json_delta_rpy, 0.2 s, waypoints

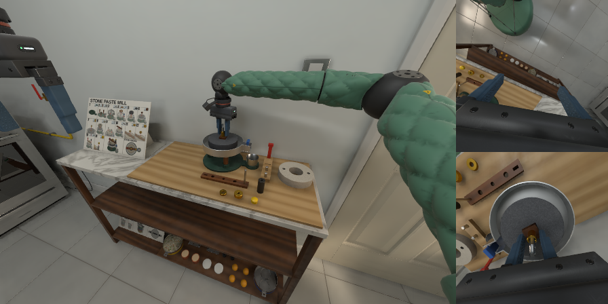R 796 71 166, 0 0 -100, 50 87 0, 30. L 376 347 354, 0 0 -100, 0 100 0, 110. Camera 150 10 446, 86 5 -51, 6 -100 0

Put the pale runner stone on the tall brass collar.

{"right": {"position": {"x": 0.3, "y": -0.1, "z": 17.3}}, "left": {"position": {"x": 0.1, "y": -0.2, "z": 0.1}, "rotation": {"roll": 0.1, "pitch": 0.0, "yaw": 0.0}}}
